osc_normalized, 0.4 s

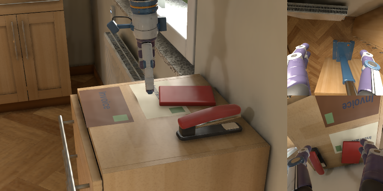R 595 -392 1044, 4 -3 -100, 23 97 -1, 126, tips 0 -72 146, 12 71 147, -12 71 147. L 546 224 1177, 0 0 -100, 0 -100 0, 126, tips 0 75 145, 12 -74 147, -12 -74 147. Camera 357 -1265 1434, 22 87 -44, 97 -26 -1

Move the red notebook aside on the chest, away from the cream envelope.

[0.506, 0.209, -0.083, 0.000, -0.078, -0.175, -1.00, 0.000, 0.000, 0.000, 0.000, 0.000, 0.000, 0.000, 0.000, 0.000, 0.000, 0.000, 0.000, 0.000, 0.000, 0.000, -1.00, 0.000, 0.000, 0.000, 0.000, 0.000, 0.000, 0.000, 0.000, 0.000]
